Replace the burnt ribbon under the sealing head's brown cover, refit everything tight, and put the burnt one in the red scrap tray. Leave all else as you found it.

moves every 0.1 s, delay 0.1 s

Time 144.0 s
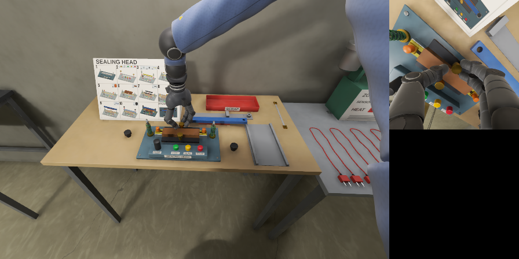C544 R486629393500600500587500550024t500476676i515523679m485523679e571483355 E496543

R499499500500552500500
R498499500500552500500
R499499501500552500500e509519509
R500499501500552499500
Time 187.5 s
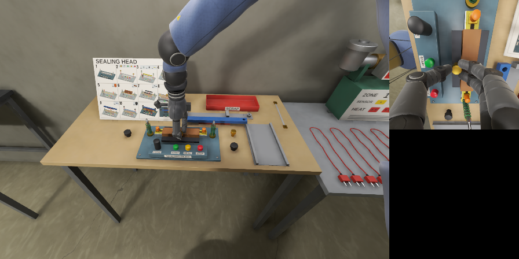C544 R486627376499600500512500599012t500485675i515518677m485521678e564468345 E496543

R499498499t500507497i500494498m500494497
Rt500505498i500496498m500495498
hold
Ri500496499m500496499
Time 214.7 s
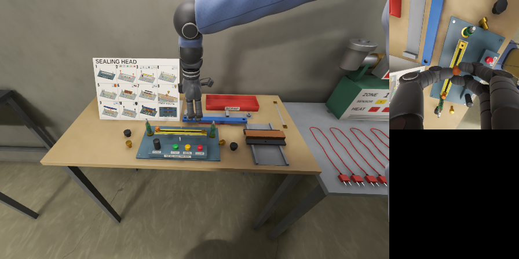C544 R496613388500600500525500403000t500488659i515517661m485504658e592490355 E496543

R445497510501478500500t500505498i500491496e447498509
R444498509501477501500t500506497m500499500e447499507
R444499508501477501500i500490495m500499499
R445499509501478501500t500507496m500498499
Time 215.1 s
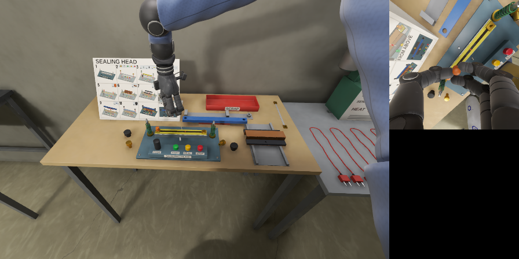C544 R474612393500600499555499417000t500488659i515517661m485504658e570488357 E496543

R445501509500478500500i500489495
R445505509500478500500
R445511509501478501500e443509498
R448516509501478501500
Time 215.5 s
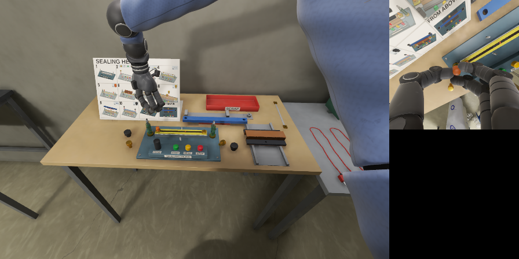C544 R451613397501600499579499439000t500489659i515517661m485503658e546489358 E496543

R453523508501478501500
R458532507501478501500
R467542506501479501500
R477546504501480501500
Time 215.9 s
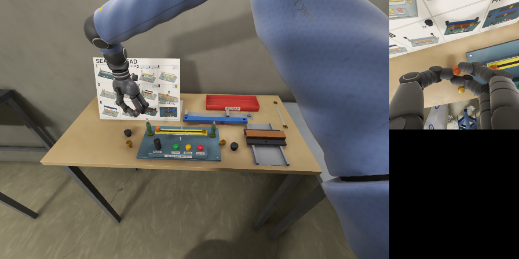C544 R431623401501600499595499468000t500489659i515517661m485503658e524495357 E496543

R488543502501484501500e486534510
R496534500501488501500e496532512
R500523499501493501500
R501513499501497501500t500504498i500491496m500501500
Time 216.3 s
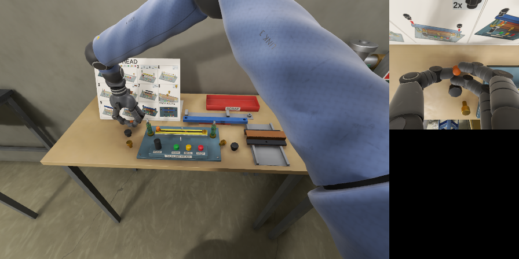C544 R424641402501600499600499491000t500489659i515517661m485503658e516508359 E496543

Rt500502499i500492497m500502501
Ri500493497
R500501499500500500500
Rt500504498i500493497
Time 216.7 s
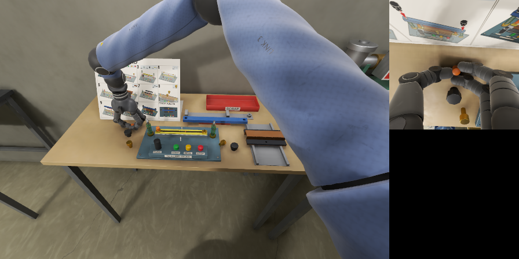C544 R424644403500600500600500494000t500488659i515516660m485504658e516510361 E496543

R500499499t500505498i500492497m500499500
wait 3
Rt500504498i500493497
Rt500502499i500497499
Rt500499500i500501500m500501500
Rt500498500i500502500m500502500
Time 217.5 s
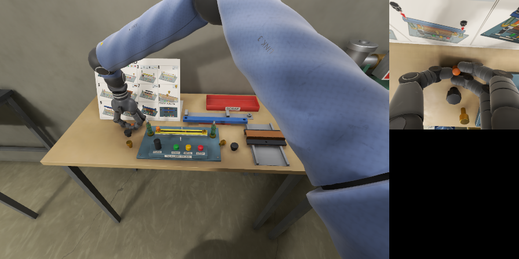C544 R424644403500600500600500494000t500488659i515516661m485503659e516510360 E496543

Rt500497500i500503500m500504500
Rt500496500i500504500m500505500
Rt500490500i500510500m500515501
Rt500490499i500510499m500514501
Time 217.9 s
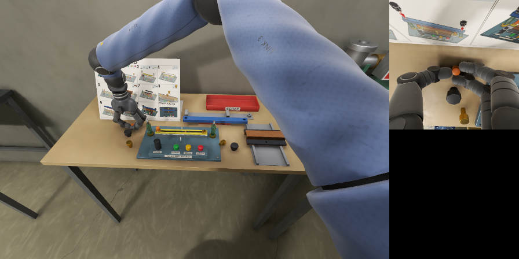C544 R424644403500600500600500494006t500484659i515519660m485507658e516510360 E496543

Rt500491500i500509500m500511501
Rt500496500
Rt500501500i500500501
hold
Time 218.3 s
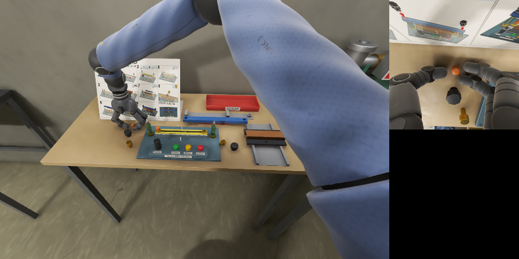C544 R424644402500600500600500494029t500474659i515529660m485521660e516510360 E496543

R500500499t500503500i500496500
Ri500495500
R499499499i500495500
R499494499500501500500t500499500i500500501
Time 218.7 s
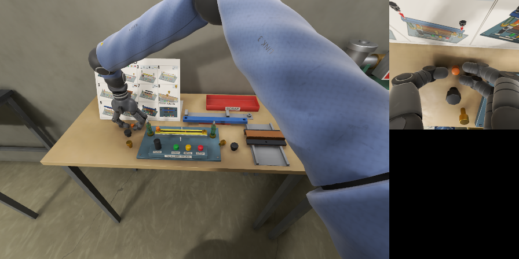C544 R424644403500600500600500494024t500477658i515525660m485521660e516510360 E496543

R500488499500503500500t500502498i500499499m500498499
R502476498500510500500t500505497i500497498m500496498
R503464497500518500500t500500501i500498500m500501501
R509455496500526500500t500498502i500498501m500502501
